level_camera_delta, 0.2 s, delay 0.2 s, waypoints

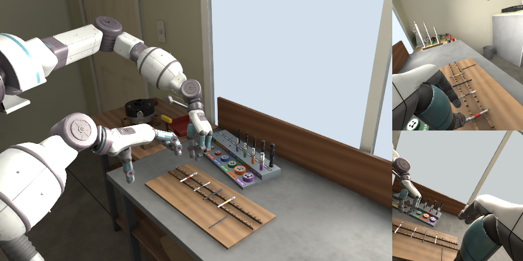R -145 508 857, 27 92 29, 83 -37 42, 119, tips 21 -14 152, 30 130 154, 6 130 154. L -38 692 1210, -22 94 -26, -61 8 79, 4, tips 21 -41 153, 24 -76 155, 9 -55 92. Base. Camera 790, -2 44 90, 100 5 0

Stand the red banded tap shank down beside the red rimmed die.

R500500500500501500500t500500500i500500500m500500500 L474528460497477524500t500500500m500500500 B501500501
